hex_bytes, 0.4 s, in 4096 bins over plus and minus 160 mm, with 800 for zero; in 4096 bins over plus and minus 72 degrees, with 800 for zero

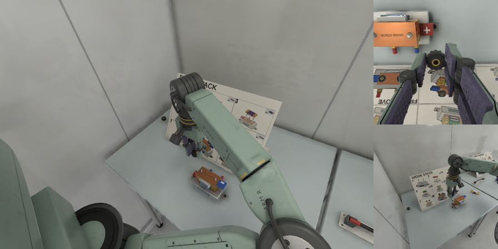R -26 481 386, 0 100 1, -77 -1 64, 24. Base. Camera 612, -8 67 73, 99 11 0

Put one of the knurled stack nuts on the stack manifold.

83D67D796800807798DC8800800800
